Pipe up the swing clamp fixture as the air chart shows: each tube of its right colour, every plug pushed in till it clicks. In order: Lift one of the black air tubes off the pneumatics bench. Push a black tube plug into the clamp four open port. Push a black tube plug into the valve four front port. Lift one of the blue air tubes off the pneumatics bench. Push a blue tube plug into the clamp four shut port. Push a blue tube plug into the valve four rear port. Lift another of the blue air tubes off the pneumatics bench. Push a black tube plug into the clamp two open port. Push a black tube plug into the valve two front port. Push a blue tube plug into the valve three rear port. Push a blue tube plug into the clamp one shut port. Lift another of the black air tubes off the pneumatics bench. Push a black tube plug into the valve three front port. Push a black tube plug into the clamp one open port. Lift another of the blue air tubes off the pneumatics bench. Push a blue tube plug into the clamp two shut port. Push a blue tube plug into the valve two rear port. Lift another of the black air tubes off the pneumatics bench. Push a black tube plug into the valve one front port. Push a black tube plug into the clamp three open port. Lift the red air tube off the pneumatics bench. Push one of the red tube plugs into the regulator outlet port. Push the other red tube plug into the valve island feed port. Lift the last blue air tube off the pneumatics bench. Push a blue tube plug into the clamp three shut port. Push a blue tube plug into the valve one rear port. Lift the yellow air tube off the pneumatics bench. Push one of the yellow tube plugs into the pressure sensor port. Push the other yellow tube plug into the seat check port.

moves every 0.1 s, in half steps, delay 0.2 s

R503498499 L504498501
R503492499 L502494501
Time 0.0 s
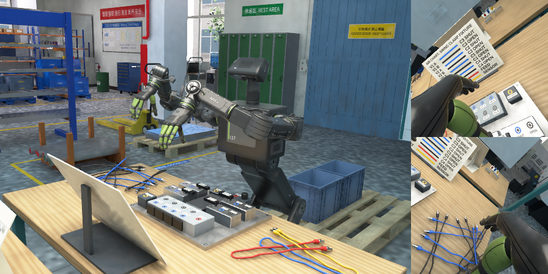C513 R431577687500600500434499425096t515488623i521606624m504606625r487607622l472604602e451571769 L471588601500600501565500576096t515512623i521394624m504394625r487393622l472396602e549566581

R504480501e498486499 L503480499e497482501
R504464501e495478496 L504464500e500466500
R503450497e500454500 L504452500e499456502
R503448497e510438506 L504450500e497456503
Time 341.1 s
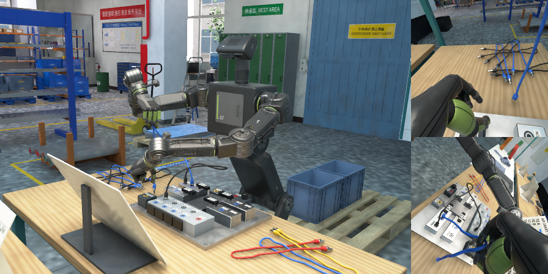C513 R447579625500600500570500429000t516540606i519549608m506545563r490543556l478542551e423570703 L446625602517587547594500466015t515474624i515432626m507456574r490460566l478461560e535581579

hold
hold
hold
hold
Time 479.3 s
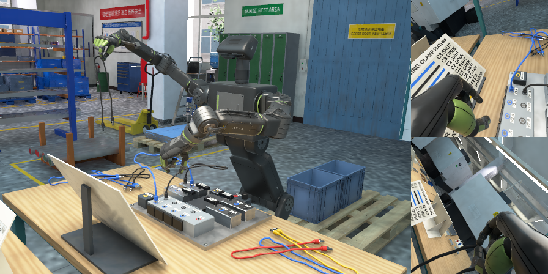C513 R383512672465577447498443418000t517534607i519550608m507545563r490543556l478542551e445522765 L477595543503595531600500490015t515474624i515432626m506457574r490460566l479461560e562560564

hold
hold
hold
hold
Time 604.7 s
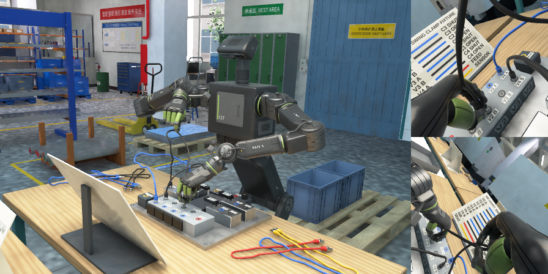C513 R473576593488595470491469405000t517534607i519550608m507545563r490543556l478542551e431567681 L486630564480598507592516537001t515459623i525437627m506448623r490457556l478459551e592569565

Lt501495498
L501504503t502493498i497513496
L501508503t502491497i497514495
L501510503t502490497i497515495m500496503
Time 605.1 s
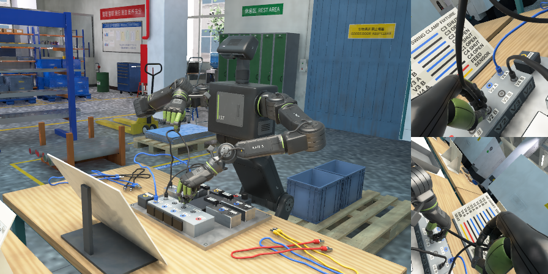C513 R473576593488595470491469405000t517534607i519550608m507545563r490543556l478542551e431567681 L486630564480598507592516537001t515459623i525437626m506448623r490457556l478459551e592569565

L502510505i497514495
L502508505t502491497
Lt502493498
L501506503t502494498i497512496m501496502
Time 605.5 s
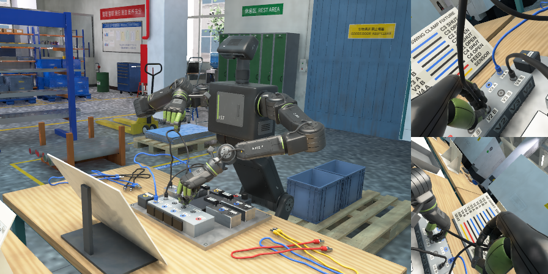C513 R473576593488595470491469405000t517534607i519550608m507545563r490543556l478542551e431567681 L486631564480598507591517537001t515459623i525438626m506448624r490457556l478459551e592570565

Lt502495498i497511496
Lt502496499i497510497m501495502
L503510503
L502512505t502494498i497511497
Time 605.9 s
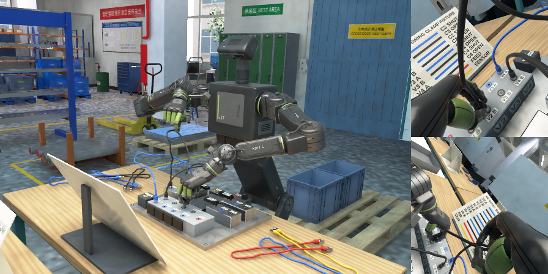C513 R473576593488595470491469405000t517534607i519550608m507545563r490543556l478542551e431567681 L486631564480598507591517537002t515459623i526438626m506448624r490457556l478459551e592570565

L502514505
L502514505m500498501
L502516505i497512496
L502516505t502493497i497514495
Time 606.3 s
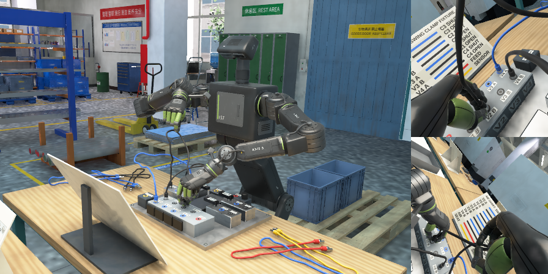C513 R473576593488595470491469405000t517534607i519550608m507545563r490543556l478542551e431567681 L486632564479598507591517537003t516460623i525437626m506445625r490457556l478459551e592571565

Lt502492497i496515495m500501500
Lt502490496m500502499
Lt502486495i496517494m500503499
Lt503485494m500504498
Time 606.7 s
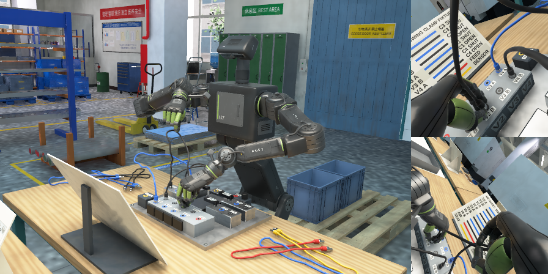C513 R473576593488595470491469405000t517534607i519550608m507545563r490543556l478542551e431567681 L485633564479598507591517537003t516460623i524438626m506445624r490457556l478459551e592571565

Lt503485494i497518493
L505504504m500503499
L505502504
L503498503
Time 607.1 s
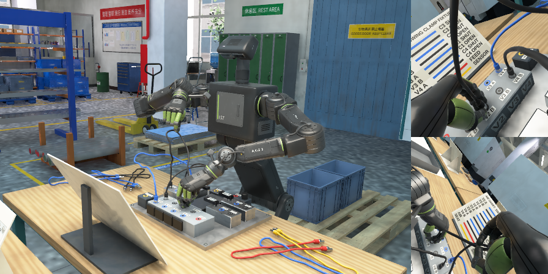C513 R473576593488595470491469405000t517534607i519550608m507545563r490543556l478542551e431567681 L486633564479598507591517537002t516459623i525438626m506446624r490457556l478459551e592571565

Lt502489496i496513495m500502499
Lt501496499i499504499m500501500
Lt500501500i500499500m500499500
L503498503t500503500i501497500m500497500
Lt500505500i500496500m500495500
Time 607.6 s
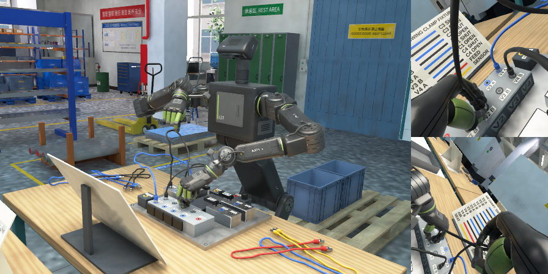C513 R473576593488595470491469405000t517534607i519550608m507545563r490543556l478542551e431567681 L486633564480598507591516537004t516460623i526437626m506445625r490457556l478459551e592571565

Lt500508501i499497499m500491500r500502503l500501502
Lt500507501i498499499m501490500r500503504l501502506
Lt499505501i497500499r500502507
Lt499505501i498501500m500499501l500500502
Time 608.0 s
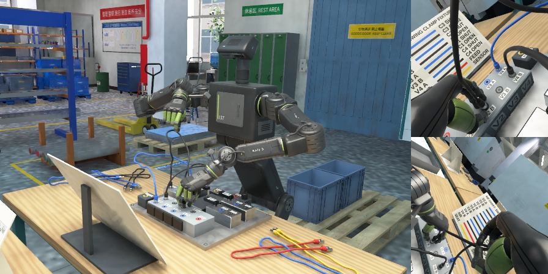C513 R473576593488595470491469405000t517534607i519550608m507545563r490543556l478542551e431567681 L486633564480598507592516537019t516467624i525432625m506435625r490459560l479460555e592571565

L499492504t499505501r500500504l500500502
L496488505t500498501i500505500m500504501r500500503l500501503
Li501506500m500505500
Lt500494500i501506500m500506500
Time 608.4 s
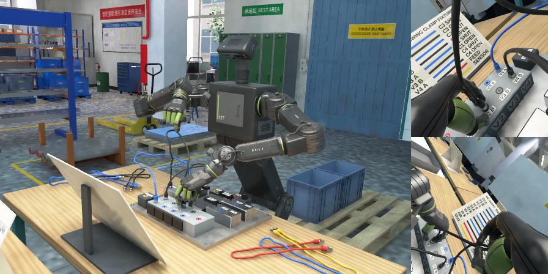C513 R473576593488595470491469405000t517534607i519550608m507545563r490543556l478542551e431567681 L486632564480598507592516537021t515470625i523434626m506435626r490460565l478461558e592570565

Lt500495500i500501500m500506500
Lt500497499i499503499m500502499
L501498503t501490496i499507498m500505497r500500499l501499499
Lt502482492i498511496m500509495r500500497l501499497
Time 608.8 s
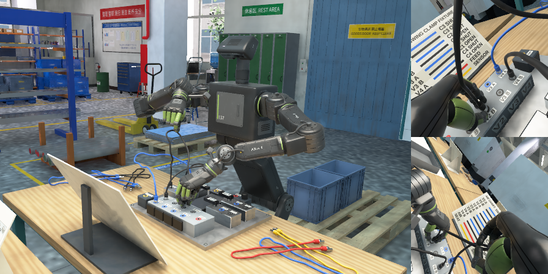C513 R473576593488595470491469405000t517534607i519550608m507545563r490543556l478542551e431567681 L485632564480598507592516537009t515463624i524437626m506440626r490460566l478461560e592570565

Lt503478490i498513495m499511494
Li498513495r500500497l501500497
L500498504t503479490i498514495m499511494r500500497
L500500504t503479490m500510495l500500498
L500504504t502479491i496517494m501504499r500500497l500500498
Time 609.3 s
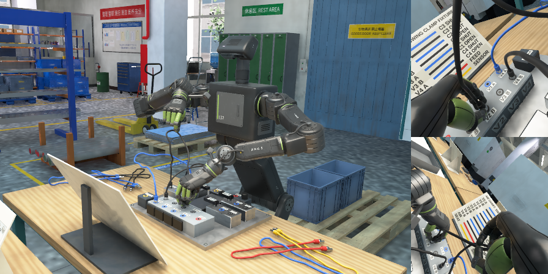C513 R473576593488595470491469405000t517534607i519550608m507545563r490543556l478542551e431567681 L485632564480598507592516537003t516459623i525438625m505445623r490460562l479461556e592571565

L501506503i496518493m501499502l500500498
L501508503i495519493r500499497l500499498
L500510504
L500514504
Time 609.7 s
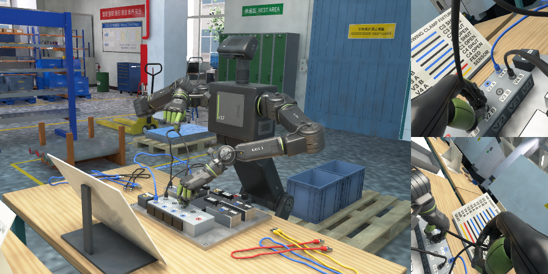C513 R473576593488595470491469405000t517534607i519550608m507545563r490543556l478542551e431567681 L486632564480598506591517537000t516457622i526437626m506450621r490460559l479460553e592571565

L500516504i497518493m500498502r500499498l500499499
L502518505t502482492m500497503
L502520505t501482492i496521492m501496503r499499499l500499499
hold
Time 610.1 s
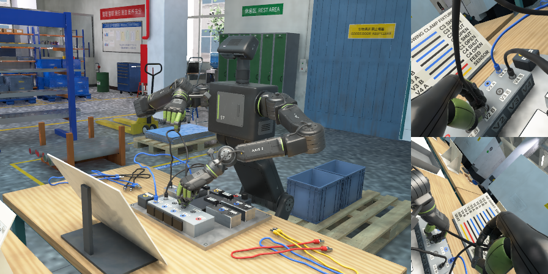C513 R473576593488595470491469405000t517534607i519550608m507545563r490543556l478542551e431567681 L486633564479598506591517537000t516457622i525437626m505450621r490458557l478459552e592571565

hold
L500512504t501484493i495517494m501495503r500499499
L500506504
L500502504m501494504
L500500504t501488496i497514496m500496503e494494498
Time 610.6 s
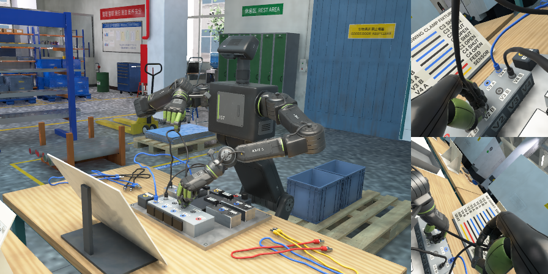C513 R473576593488595470491469405000t517534607i519550608m507545563r490543556l478542551e431567681 L486633564479598507591517537000t516457622i525436626m506450621r490457556l478458551e592571565

L500500504t500496499i499505499m500499501
Lt500501500i500499500m500499500
L499500504t500503500i500497500m500497500
Lt500505500i500496499m500494500
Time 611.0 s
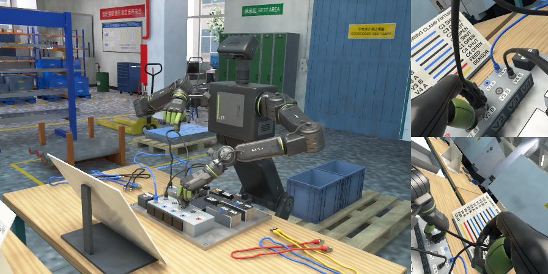C513 R473576593488595470491469405000t517534607i519550608m507545563r490543556l478542551e431567681 L486633564480598507592516537000t516457623i526435626m505450622r490457556l478458551e592570565

Lt499510501i499497499m501488503r500502504l501502503
Lt499510501i498499499m501485504r500501503l500501503
Lt500507501i498503500m501484505r500502507l501502506
Lt500504501i499504500m501489503r500501504
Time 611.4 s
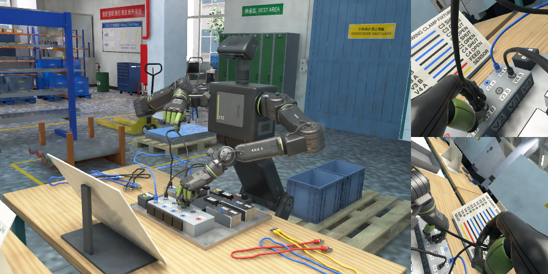C513 R473576593488595470491469405000t517534607i519550608m507545563r490543556l478542551e431567681 L486633564480598507592516537016t515467623i525431625m506439623r490459558l478460553e592570565

L499494502m500498501l500500503
L497490501m500504500r500500502l500500502
L496486500i500502500r500500502
L496486500r500500502
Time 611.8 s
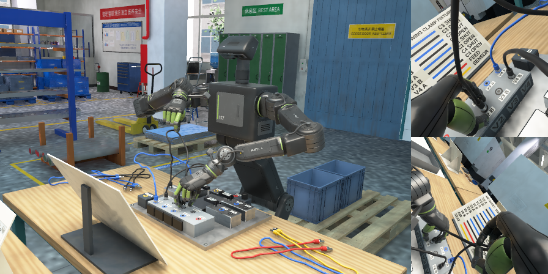C513 R473576593488595470491469405000t517534607i519550608m507545563r490543556l478542551e431567681 L485632564480598507592516537023t515471624i524434626m507431626r490460563l478460558e592570565

Lr500500502l501500501
L499496502m500501500
hold
Li500499500
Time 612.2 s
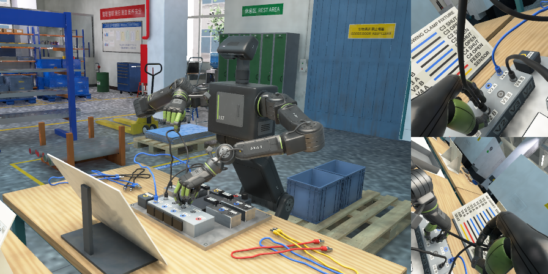C513 R473576593488595470491469405000t517534607i519550608m507545563r490543556l478542551e431567681 L485631564480598507592516537020t515471624i524436626m506435625r490460566l479461559e591569565

L499498502501500498500
L499498502508500497500
L497498501515500495500
L498500499517500494500
L498498499516500493500
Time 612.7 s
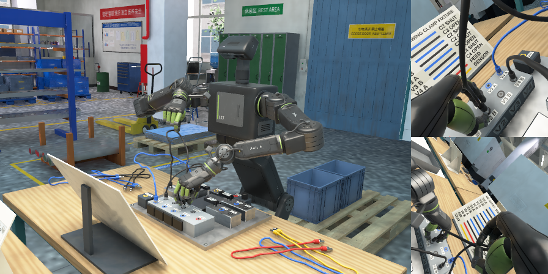C513 R473576593488595470491469405000t517534607i519550608m507545563r490543556l478542551e431567681 L485631564483598513592511538021t515471624i524435626m506436625r490460566l479461560e590568564

L500498500510500495500
hold
hold
Lt500495500i500506500m500505500
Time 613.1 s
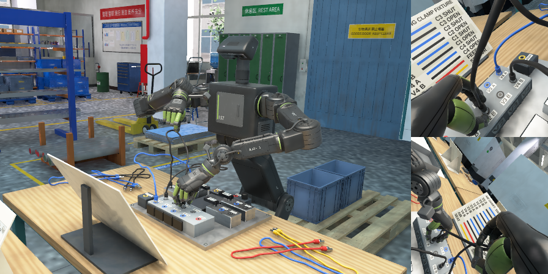C513 R473576593488595470491469405000t517534607i519550608m507545563r490543556l478542551e431567681 L484631564486597521592505538021t515471624i524435626m506436625r490460566l479461560e588567564

hold
Lt500495500i500506500m500505500
Lt500496500i500501500m500505500
Lt500500499i499503499m500501500
